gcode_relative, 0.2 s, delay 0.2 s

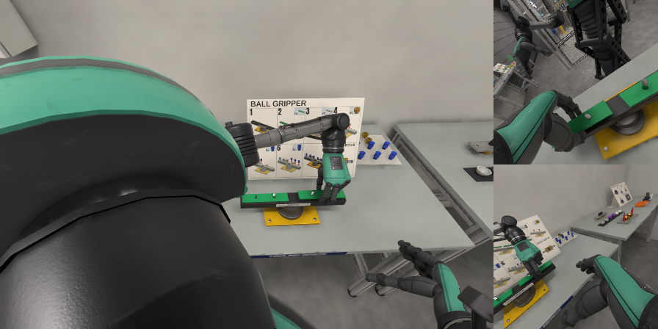R 383 45 176, -2 76 -65, 100 2 -1, 96, tips 15 -12 123, 21 106 124, 4 106 125, -13 107 122, -28 104 102. L 455 280 94, -5 0 -100, 47 88 -3, 28, tips 15 -25 124, 24 -68 126, 6 -68 125, -10 -42 57, -22 -41 52. Base. Head 58 46. Camera 44 68 637, 37 59 -72, 85 -53 0

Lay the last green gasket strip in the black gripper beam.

T2 G91 G1 X-0.1 Y0.2 Z-0.6 A0.0 B0.0 C0.0 S13.8
